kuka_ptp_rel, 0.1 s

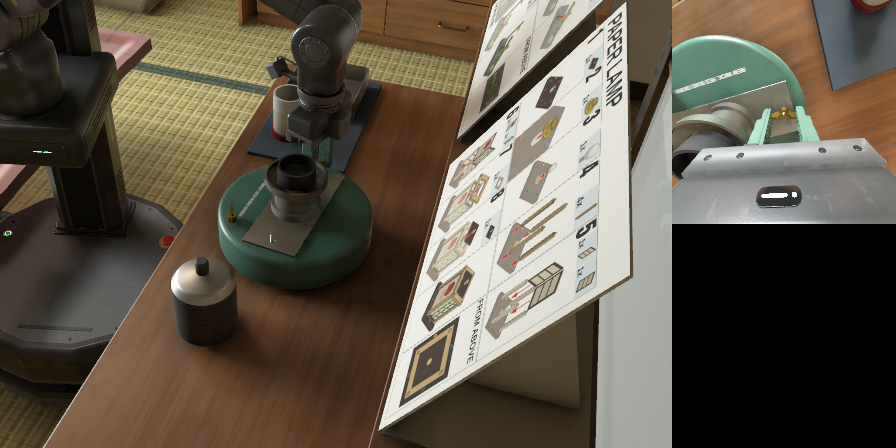R joints -71 52 60 0 68 13, 326 570 83, 0 0 -100, -85 53 0, 33. Torso joints 364. Camera 1293 582 849, -74 2 -68, -2 100 5

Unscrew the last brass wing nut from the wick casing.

PTP_REL {A1 0.00, A2 0.01, A3 -0.03, A4 0.02, A5 0.03, A6 -12.99}
GRIP(23.8)
